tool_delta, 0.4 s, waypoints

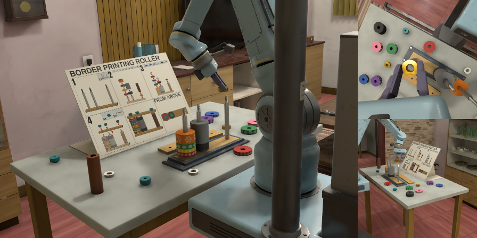R 121 286 1241, 57 82 -7, -11 0 -99, 30. Base. Camera 489, -2 30 96, 100 5 0

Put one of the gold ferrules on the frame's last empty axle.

R492488531500500500497 B500500500
